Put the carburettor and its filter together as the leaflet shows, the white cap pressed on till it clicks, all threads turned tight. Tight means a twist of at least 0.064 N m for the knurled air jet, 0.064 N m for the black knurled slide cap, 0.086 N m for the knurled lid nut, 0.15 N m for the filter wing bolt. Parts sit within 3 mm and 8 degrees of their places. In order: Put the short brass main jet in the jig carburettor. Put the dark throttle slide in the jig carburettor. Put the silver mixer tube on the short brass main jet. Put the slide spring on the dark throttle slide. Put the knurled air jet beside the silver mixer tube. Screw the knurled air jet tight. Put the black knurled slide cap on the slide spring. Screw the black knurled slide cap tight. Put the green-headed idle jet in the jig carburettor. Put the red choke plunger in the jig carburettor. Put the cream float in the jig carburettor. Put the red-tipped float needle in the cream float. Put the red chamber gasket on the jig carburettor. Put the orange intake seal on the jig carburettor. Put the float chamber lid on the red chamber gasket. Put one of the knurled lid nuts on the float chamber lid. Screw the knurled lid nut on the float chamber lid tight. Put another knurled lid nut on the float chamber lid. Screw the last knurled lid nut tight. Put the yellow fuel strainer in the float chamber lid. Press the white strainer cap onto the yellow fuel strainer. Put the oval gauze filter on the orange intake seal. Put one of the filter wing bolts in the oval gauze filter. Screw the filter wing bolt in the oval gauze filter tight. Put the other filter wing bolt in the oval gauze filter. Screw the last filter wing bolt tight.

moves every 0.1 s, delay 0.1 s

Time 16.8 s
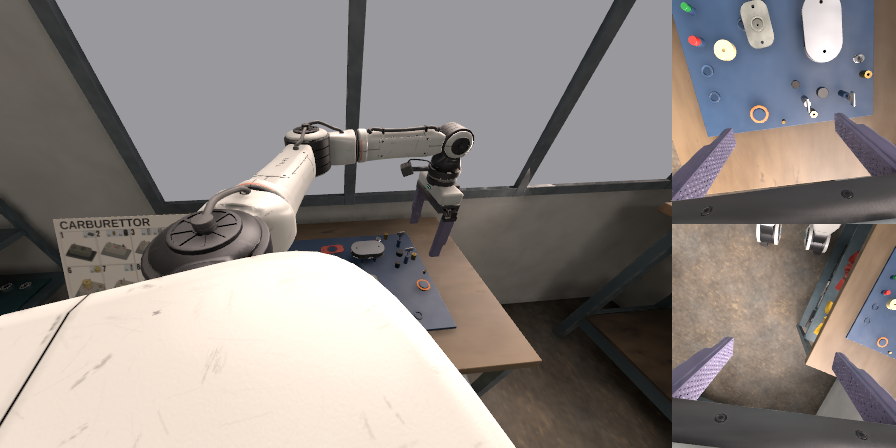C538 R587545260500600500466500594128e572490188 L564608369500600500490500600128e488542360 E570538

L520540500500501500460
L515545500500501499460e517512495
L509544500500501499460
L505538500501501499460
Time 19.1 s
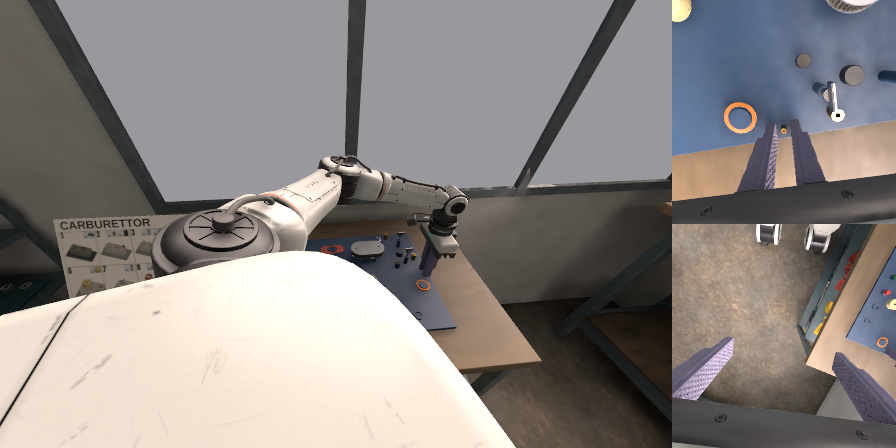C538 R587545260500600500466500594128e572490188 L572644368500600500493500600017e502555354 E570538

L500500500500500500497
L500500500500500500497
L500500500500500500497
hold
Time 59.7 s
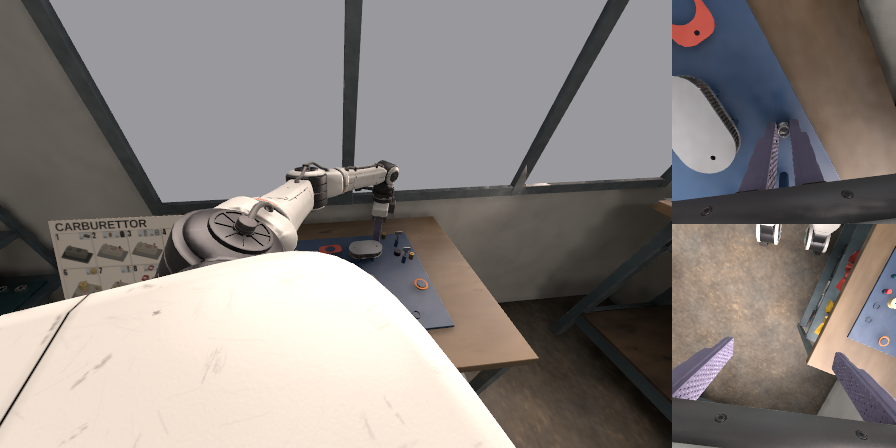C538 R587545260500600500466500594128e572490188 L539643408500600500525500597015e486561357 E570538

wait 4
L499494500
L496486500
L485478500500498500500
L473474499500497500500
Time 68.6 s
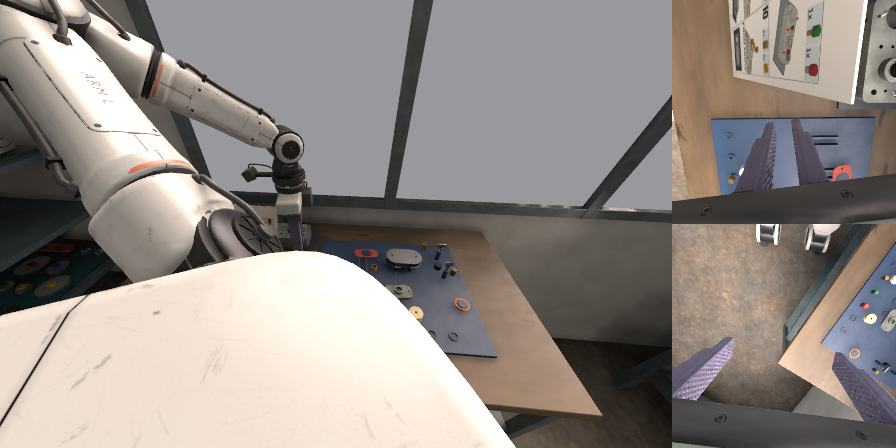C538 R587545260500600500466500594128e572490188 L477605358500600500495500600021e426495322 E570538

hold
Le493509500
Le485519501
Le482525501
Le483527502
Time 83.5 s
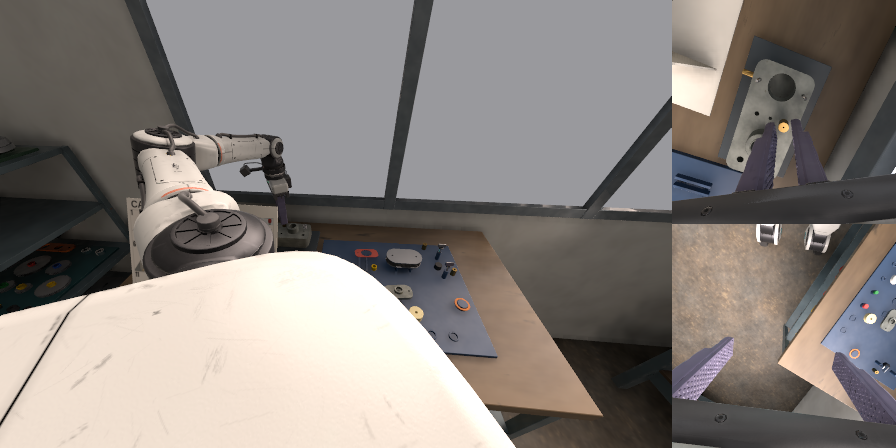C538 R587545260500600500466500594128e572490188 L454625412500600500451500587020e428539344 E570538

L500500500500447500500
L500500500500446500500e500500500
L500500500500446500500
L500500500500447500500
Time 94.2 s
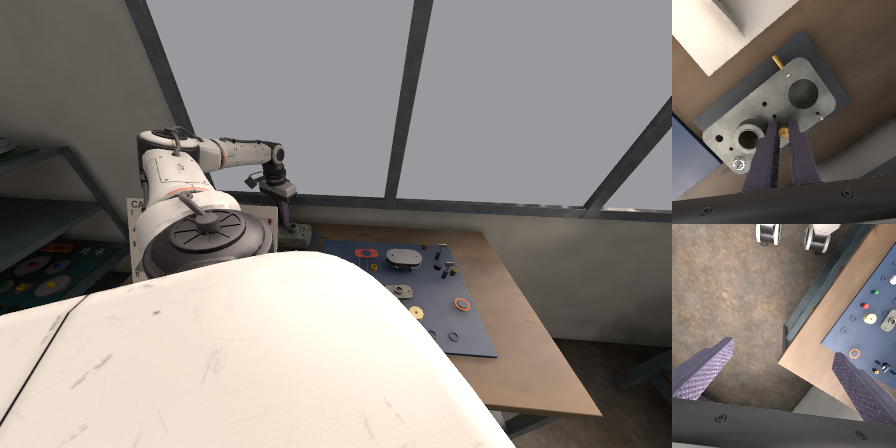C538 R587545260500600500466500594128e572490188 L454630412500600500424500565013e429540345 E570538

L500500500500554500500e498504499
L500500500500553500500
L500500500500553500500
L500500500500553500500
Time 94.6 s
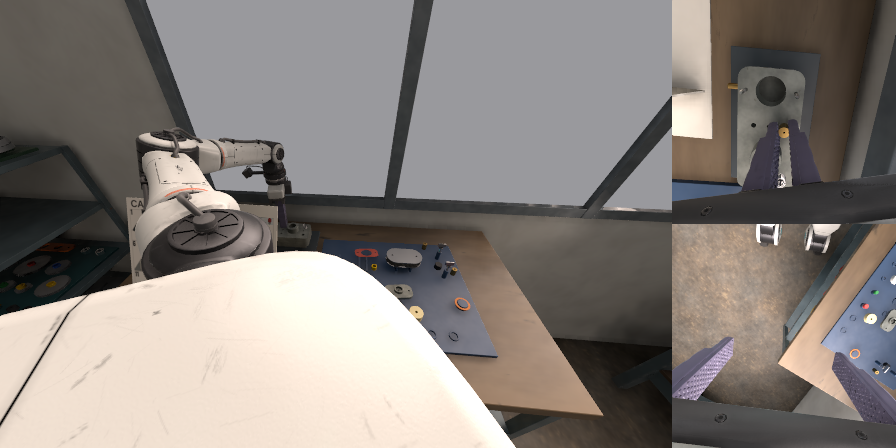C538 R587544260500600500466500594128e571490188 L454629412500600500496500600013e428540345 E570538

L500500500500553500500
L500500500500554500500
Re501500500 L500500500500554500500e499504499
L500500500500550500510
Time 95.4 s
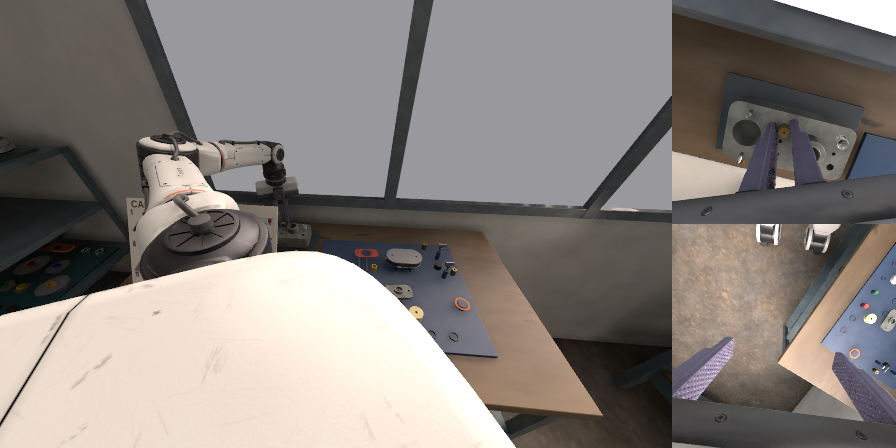C538 R587545260500600500466500594128e572490188 L454629412500600500595500530021e428542345 E570538

L500495500
L500491500
L500490500
L500491500500496500500
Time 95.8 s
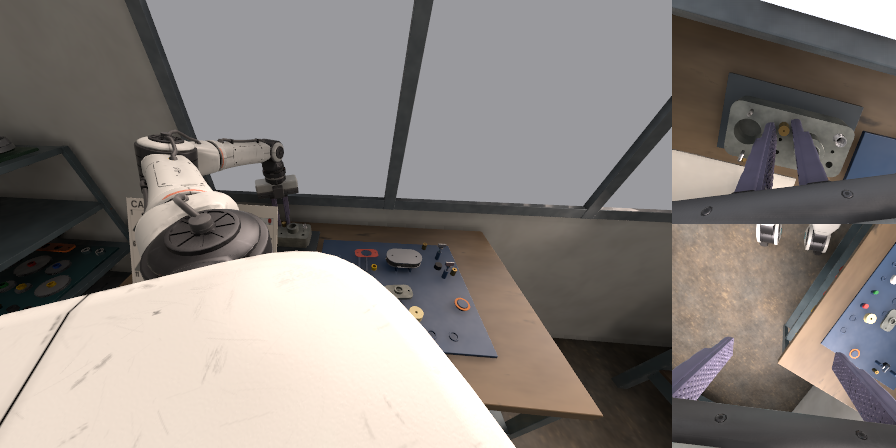C538 R587545260500600500466500594128e572490188 L454627412500600500595500530021e428541344 E570538

L500495500500477500500
L500498500500457500500
L500500500500449500500
L500500500500447500500e499500500
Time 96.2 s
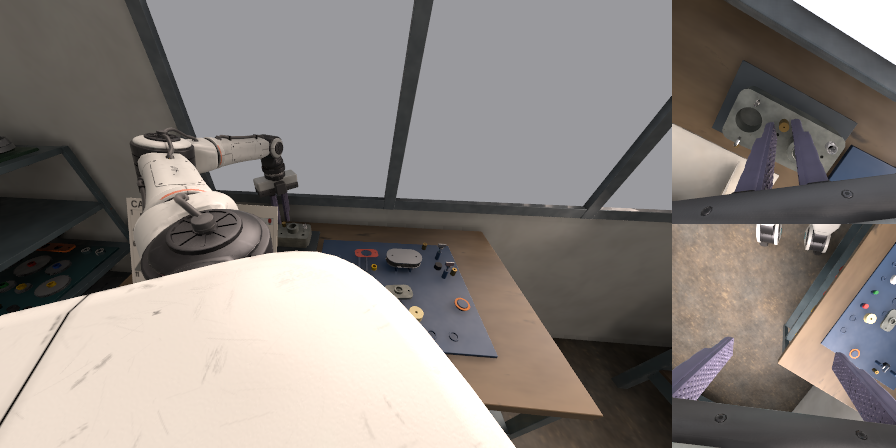C538 R587545260500600500466500594128e572490188 L454625412500600500579500561021e427540344 E570538

L500500500500446500500
L500500500500447500500
L500500500500447500500
L501500500500446500500e500501501
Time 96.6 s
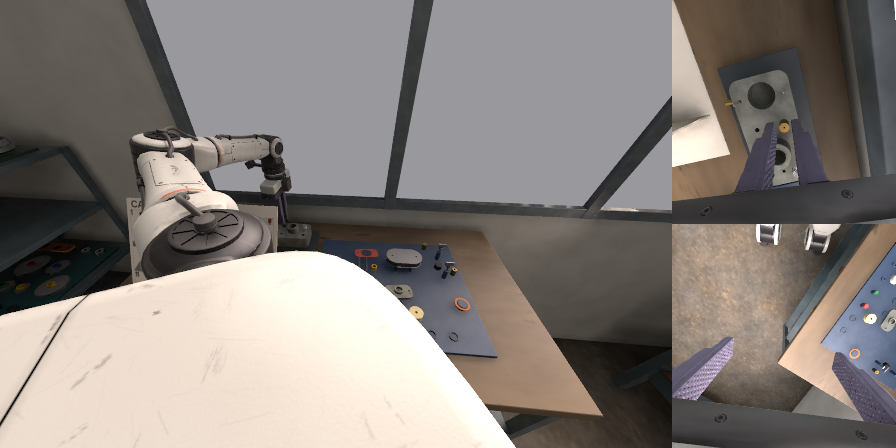C538 R587545260500600500466500594128e572490188 L454625412500600500510500599021e427540344 E570538

L500500500500446500500
L500500500500447500500
L500500500500447500500
L500500500500447500500
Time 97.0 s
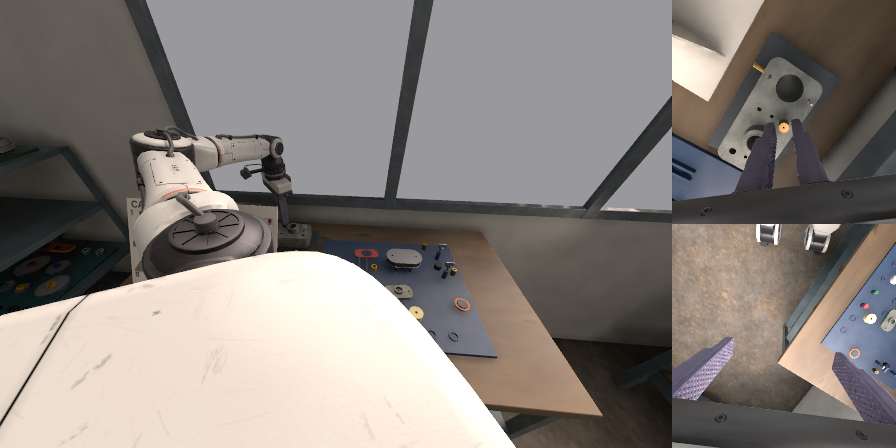C538 R587545260500600500466500594128e572490188 L454625412500600500434500575021e428540344 E570538

L500500500500447500500e500500500
L500500500500447499500
L500500500500446499500
L500500500500446500500
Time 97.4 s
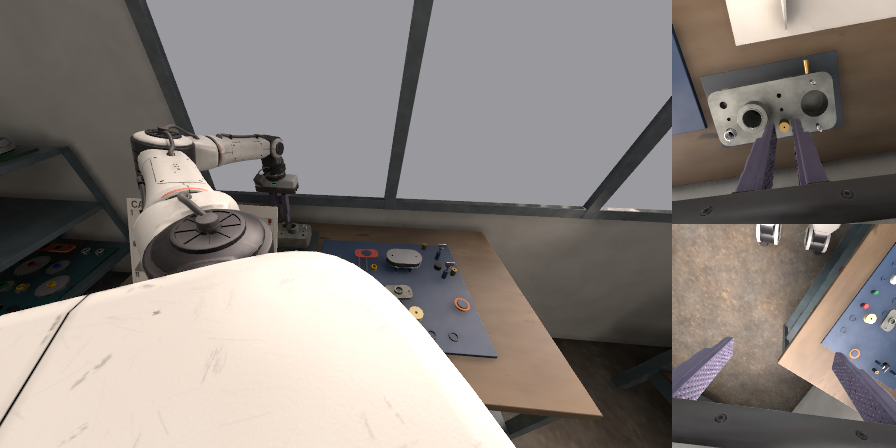C538 R587545260500600500466500594128e572490188 L454625412500600500400500503021e428539344 E570538

L500500500500447500500
L500500500500447500500e500500500
L500500500500447500500
L500500500500447500500
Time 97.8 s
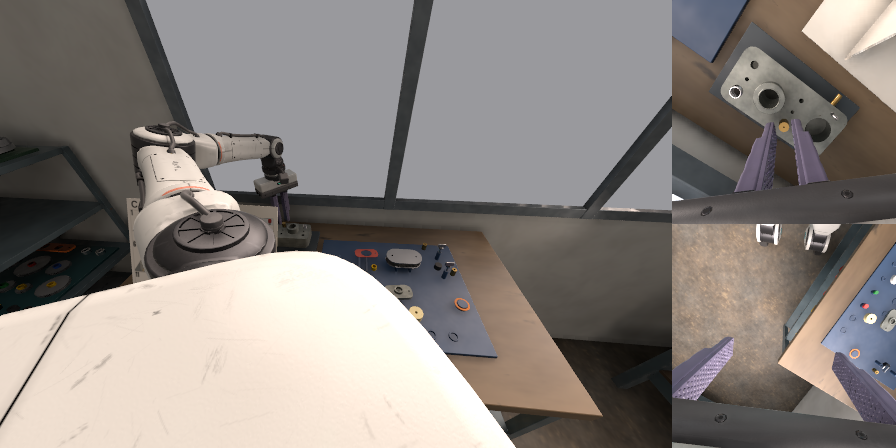C538 R587545260500600500466500594128e572490188 L454625412500600500430500429021e428538344 E570538

L500500500500447500500
L500501500500450500500
L500505500500469500500e500503500
L500510500
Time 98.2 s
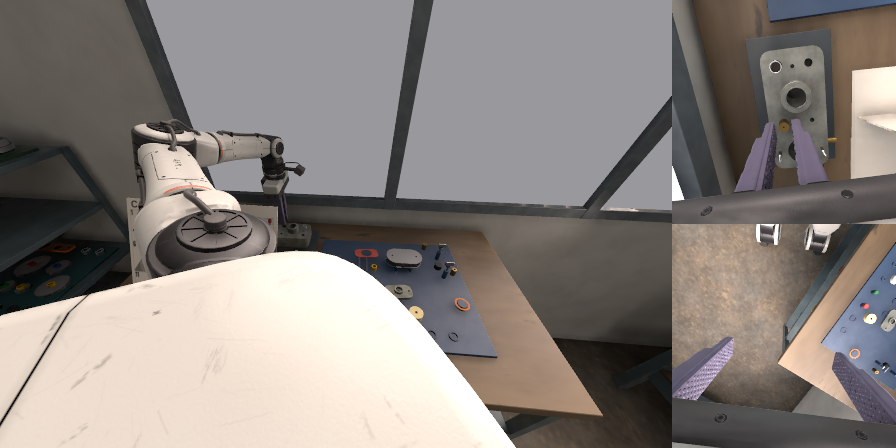C538 R587545260500600500466500594128e572490188 L454625412500600500502500400021e429537345 E570538

L500511500
L500508500500500500500
L500504500
hold
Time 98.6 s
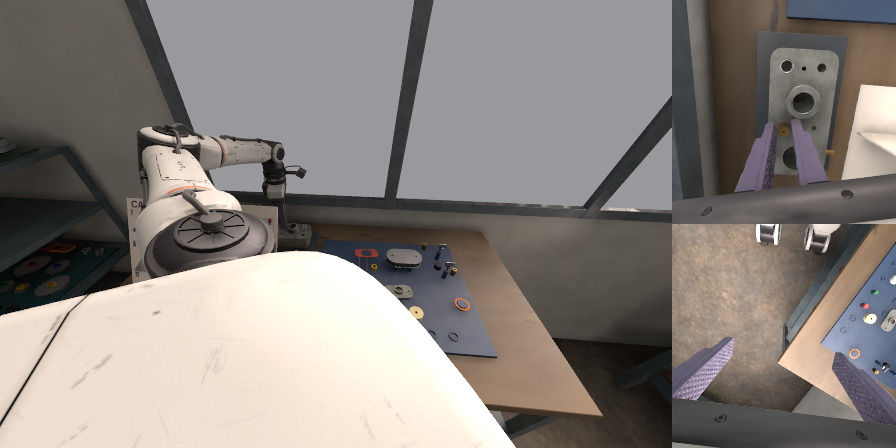C538 R587545260500600500466500594128e572490188 L454629412500600500512500401021e429539345 E570538

hold
L500500500500500500480
hold
hold
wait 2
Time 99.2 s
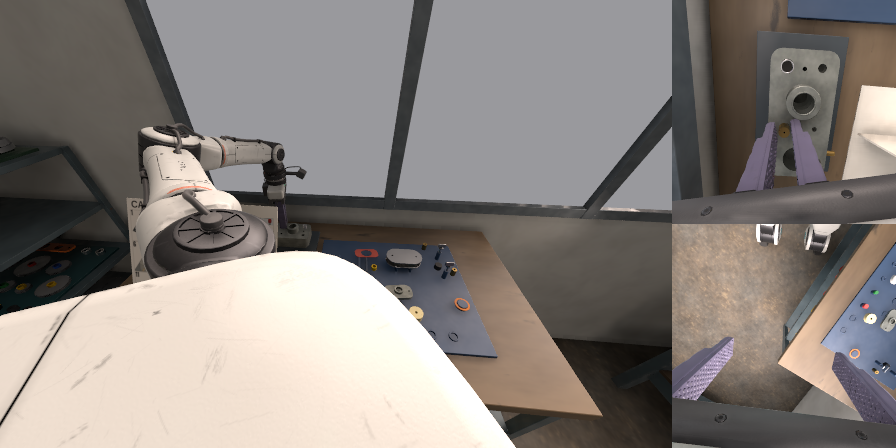C538 R587545260500600500466500594128e572490188 L454629412500600500512500401013e429539345 E570538

hold
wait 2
L500500500500523500500
L500500500500546500500
L500500500500553500500
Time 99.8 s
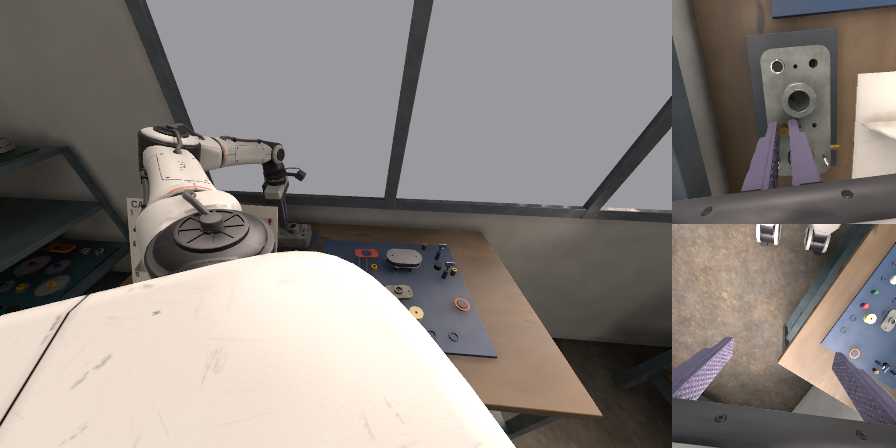C538 R587545260500600500466500594128e572490188 L454629412500600500487500401013e429539345 E570538

L500500500500553500500
L500500500500553500500
L500500500500553500500e498504499
L500500500500553500500
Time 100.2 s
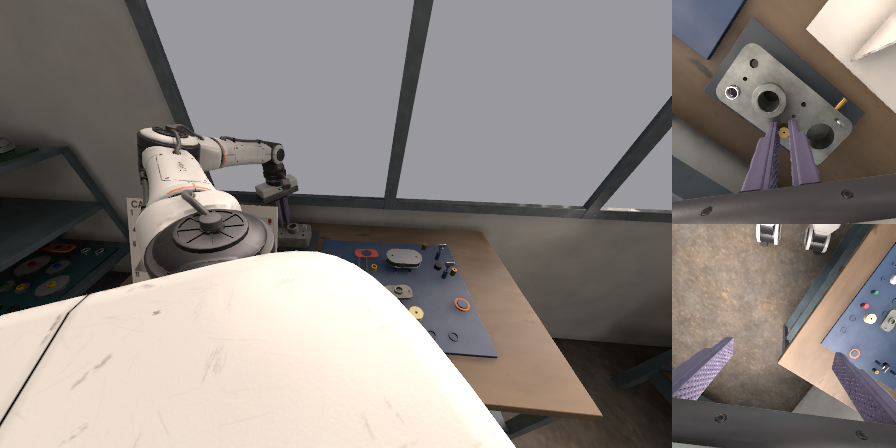C538 R587545260500600500466500594128e572490188 L454629412500600500419500442013e429539345 E570538

L500500500500553500500
L500500500500554500500
L500500500500554500500
L500500500500553500500
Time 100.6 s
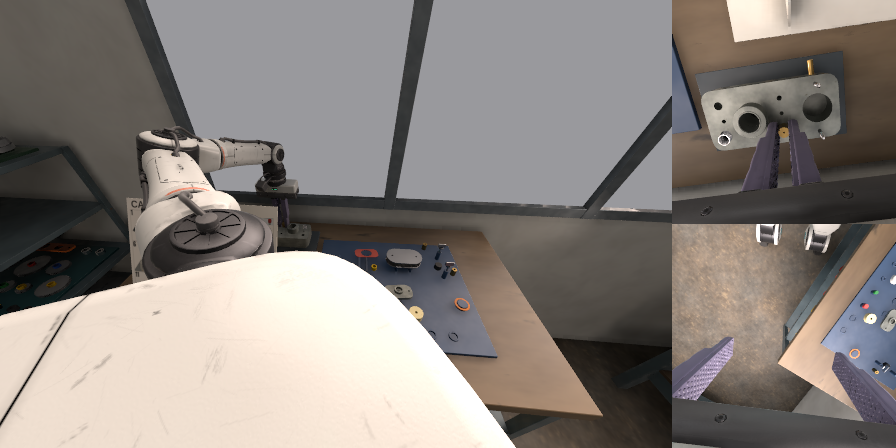C538 R587545260500600500466500594128e572490188 L454629412500600500402500520013e429540345 E570538

L500500500500553500500e499504501
L500500500500553500500
L500500500500553500500
L500500500500554500500
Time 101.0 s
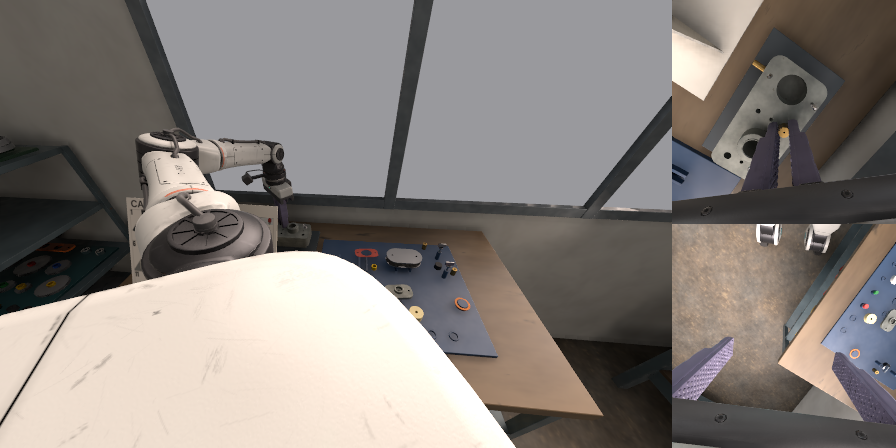C538 R587544260500600500466500594128e572490188 L454629412500600500447500585013e428540345 E570538

L500500500500554500500
Re501500500 L500500500500553500500e499504500
L500500500500553500500
L500500500500553500500
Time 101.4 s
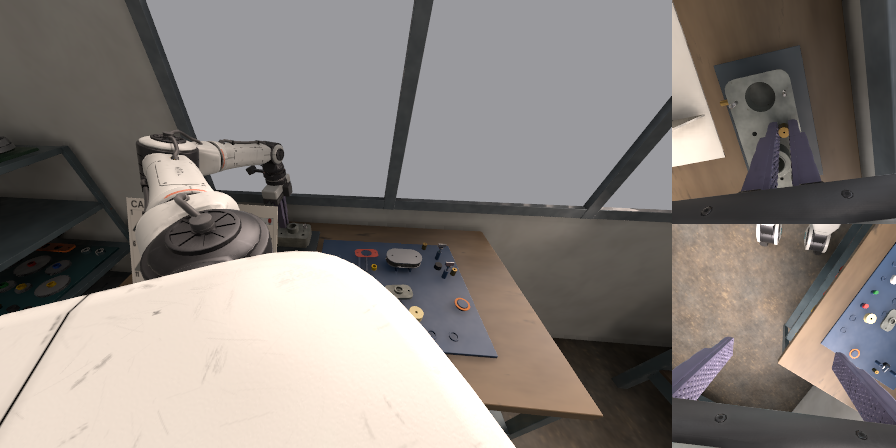C538 R587545260500600500466500594128e572490188 L454629412500600500527500596013e428541345 E570538

L500500500500554500500
L500500500500554500500
L500500500500550500510
L500500500500530500507
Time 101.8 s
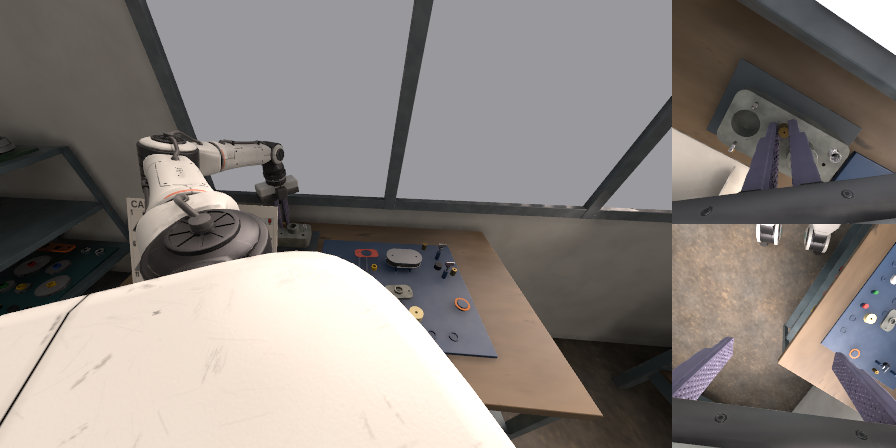C538 R587545260500600500466500594128e572490188 L454629412500600500589500547013e428542345 E570538

L500500500500510500500
hold
hold
hold
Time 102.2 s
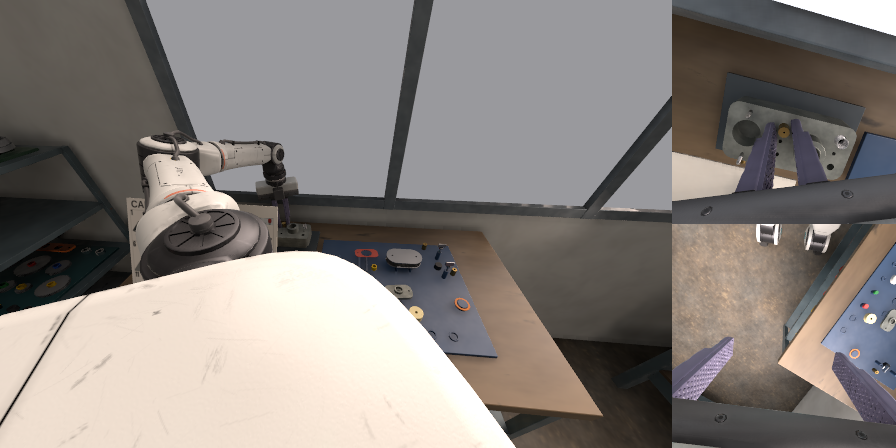C538 R587545260500600500466500594128e572490188 L454629412500600500595500530020e428542345 E570538

hold
L500496500
L500491500
L499489500e497502497
L500490500500496500500
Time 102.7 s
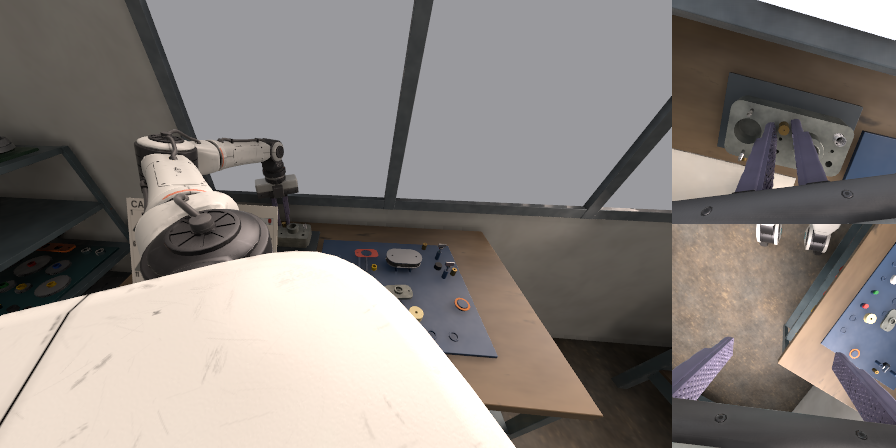C538 R587545260500600500466500594128e572490188 L454627412500600500595500530020e428541344 E570538

L501494500500479500500
L500498500500460500500
L500500500500451500500
L500501500500449500500
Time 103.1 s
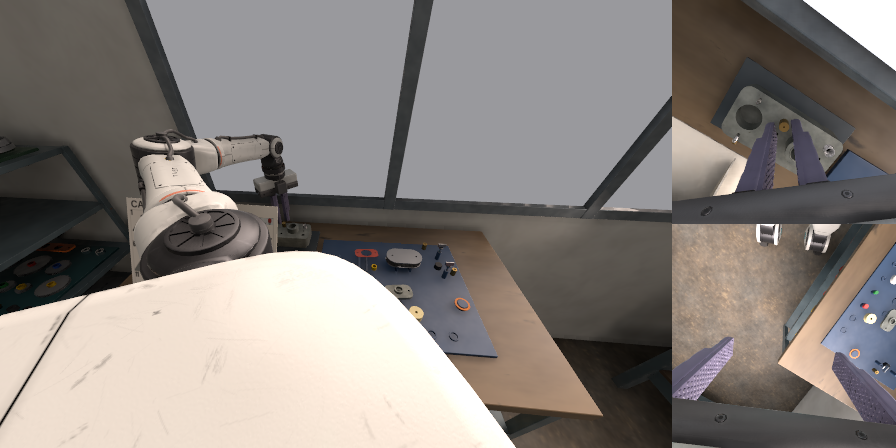C538 R587545260500600500466500594128e572490188 L454625412500600500575500566020e427541344 E570538

L500500500500450500500
L500500500500450500500e499501500
L500500500500449500500
L500500500500449500500
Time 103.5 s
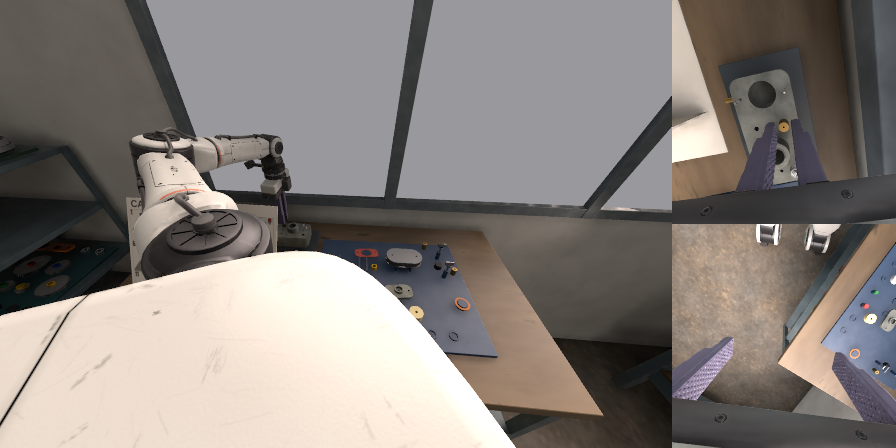C538 R587544260500600500466500594128e572490188 L454624412500600500507500600020e427540344 E570538

L500500500500450500500
L500500500500450500500
L500500500500450500500e500501501
L500500500500450500500
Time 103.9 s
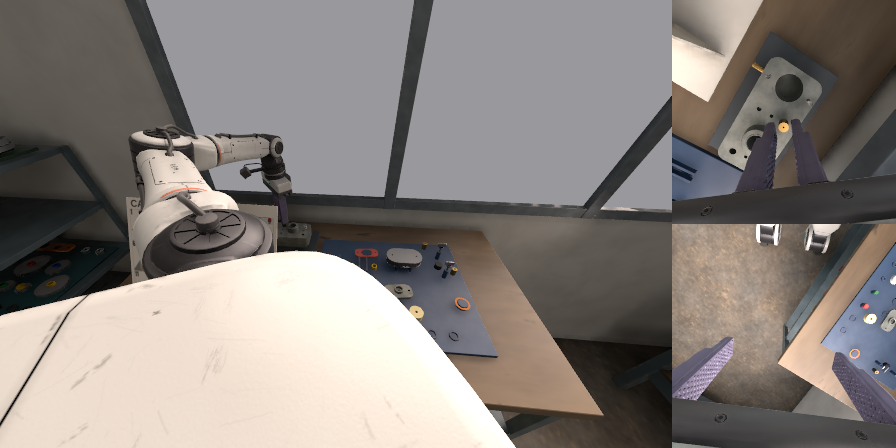C538 R587544260500600500466500594128e572490188 L454624412500600501435499576020e427539344 E570538

L500500500500449500500
L500500500500449499500
L500500500500450499500
L500501500500453500500e500501501
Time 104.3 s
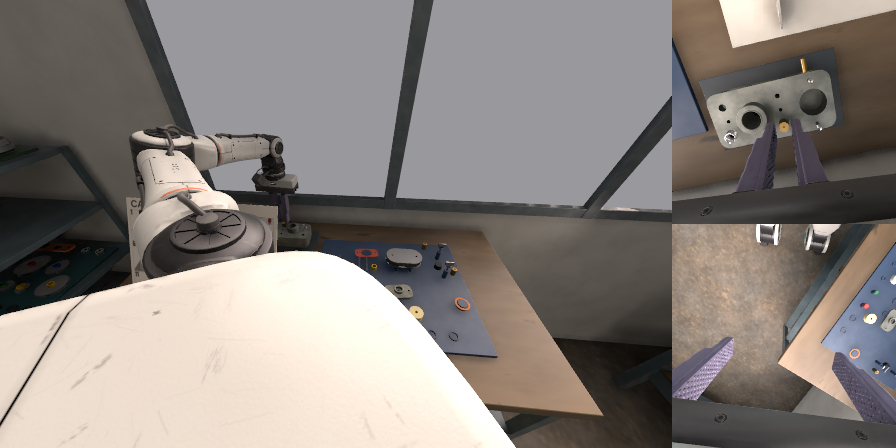C538 R587544260500600500466500594128e572490188 L454625412500600500400500508020e427539344 E570538

L500505500500471500500
L500510500
L500511500500499500500
L501509500
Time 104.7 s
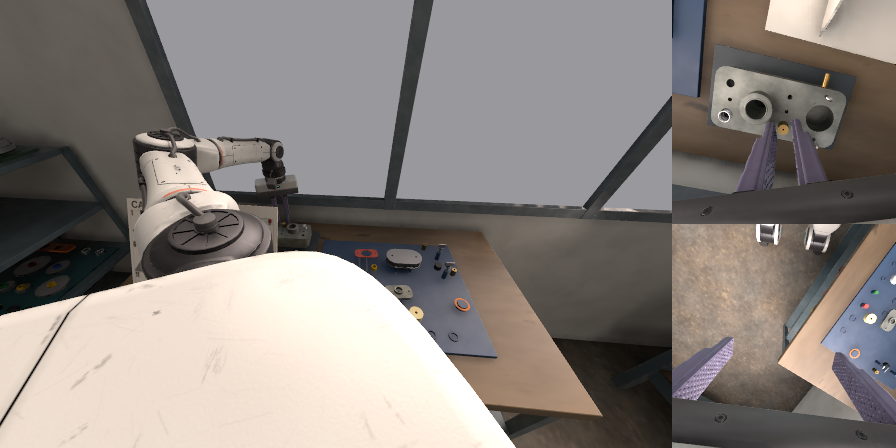C538 R587545260500600500466500594128e572490188 L454628412500600500404500473020e428540344 E570538

L500505500
L500501500
hold
L500500500500500500480
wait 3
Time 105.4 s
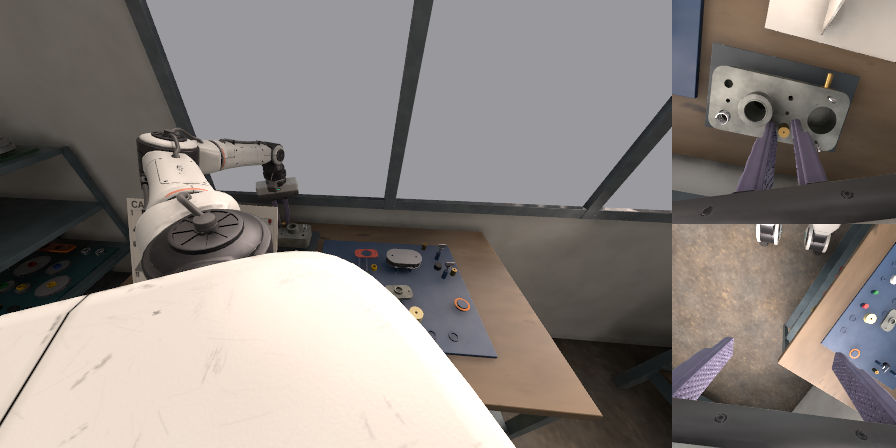C538 R587545260500600500466500594128e572490188 L454630412500600500404500473020e429540345 E570538

hold
hold
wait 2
L500500500500521500500
L500500500500542500500
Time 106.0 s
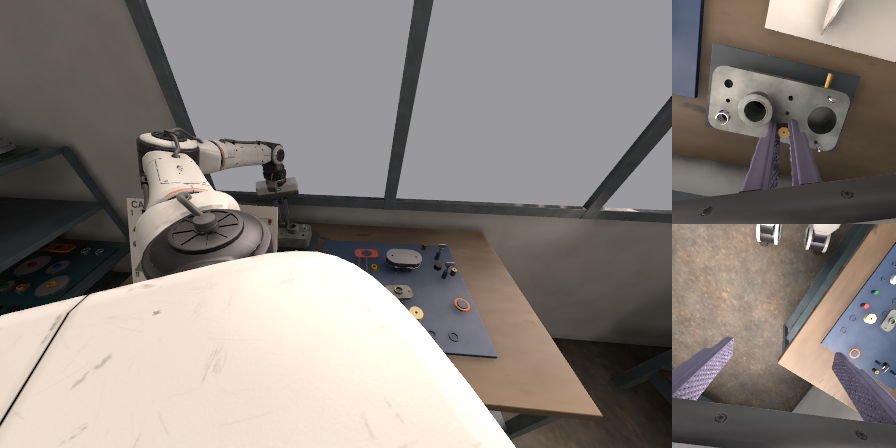C538 R587545260500600500466500594128e572490188 L454630412500600500404500473013e429540345 E570538

L500500500500548500500
L500500500500548500500
L500500500500549500500e501504499
L500500500500549500500
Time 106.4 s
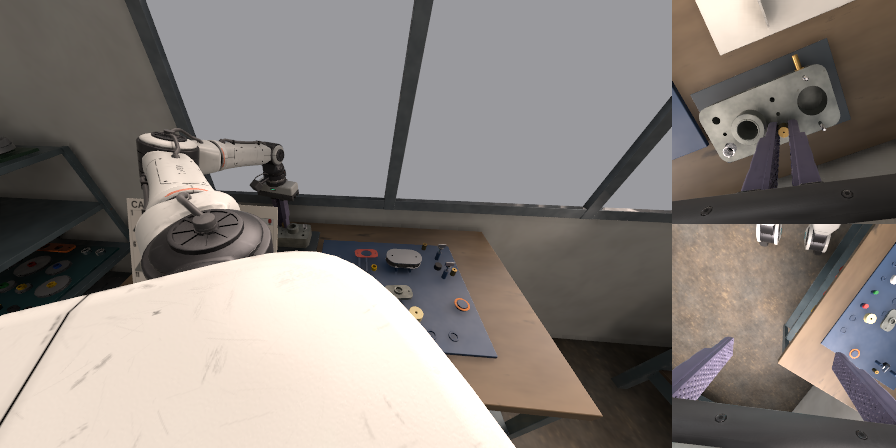C538 R587545260500600500466500594128e572490188 L454630412500600500408500540013e428541345 E570538

L500500500500549500500
L500500500500549501500
L500500500500549501500
L500500500500549500500
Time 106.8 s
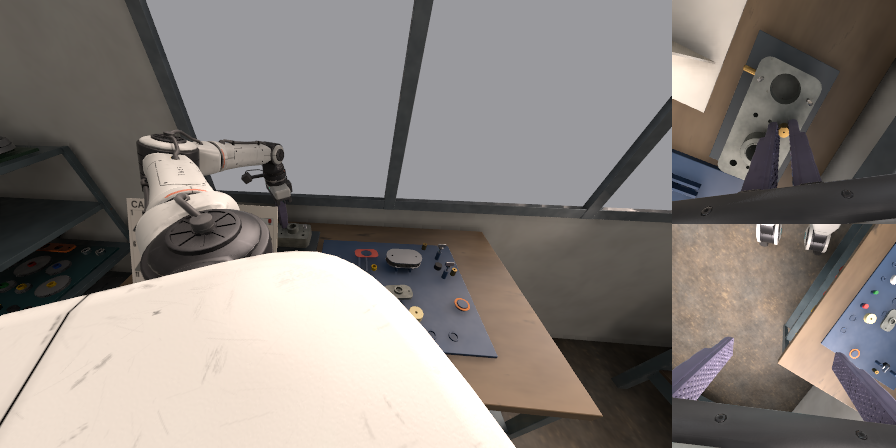C538 R587545260500600500466500594128e572490188 L454630412500600500460500592013e428541345 E570538

L499500500500549500500e499504499
L499500500500550500500
L500500500500550500500
L501500500500549500500
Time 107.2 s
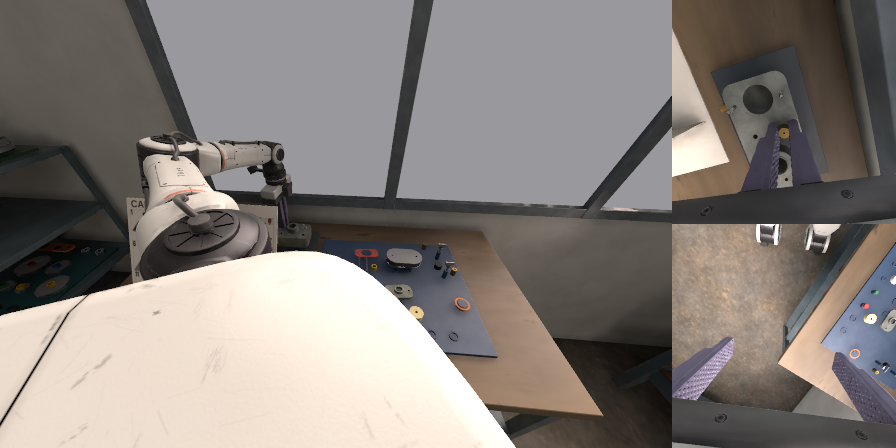C538 R587544260500600500466500594128e572490188 L454629412500600500534500594013e428542345 E570538

L501500500500549500500
L500500500500546500500
L500500500500529500500
hold
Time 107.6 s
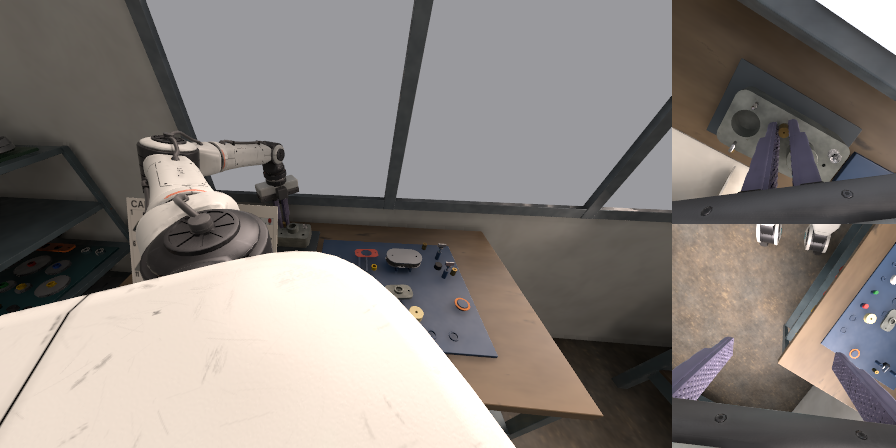C538 R587544260500600500466500594128e572490188 L454629412500600500588500548013e428542345 E570538

L500500500500502500500
hold
hold
L500500500500506500500
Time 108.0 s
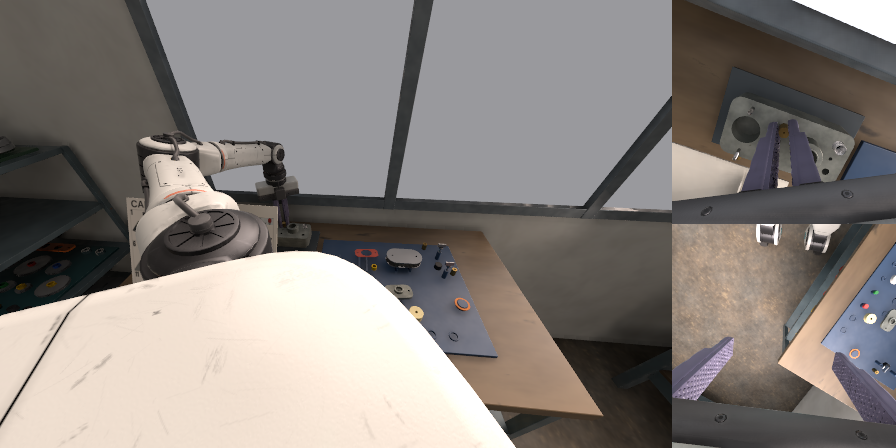C538 R587544260500600500466500594128e572490188 L454629412500600500592500540013e428542345 E570538

L500500500500511500500e499503498
L500500500500508500500
hold
hold
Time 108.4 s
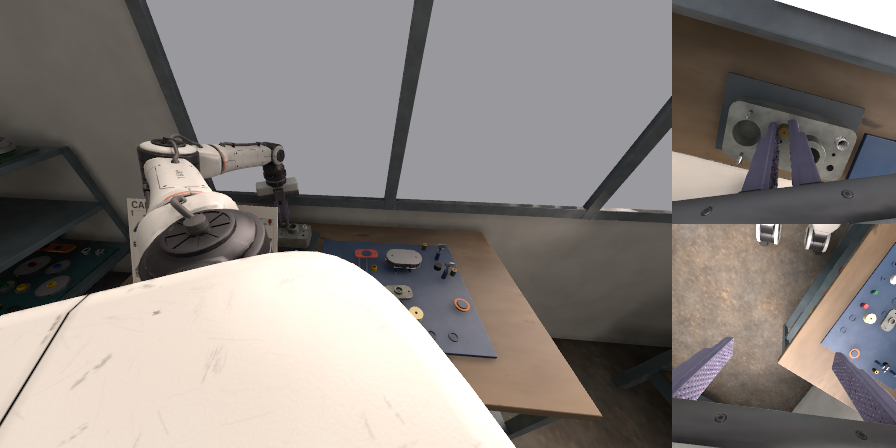C538 R587545260500600500466500594128e572490188 L454630412500600500595500531013e428543344 E570538

hold
L500500500500501500510
L500500500500501500506
hold
L500500500500500500500
hold
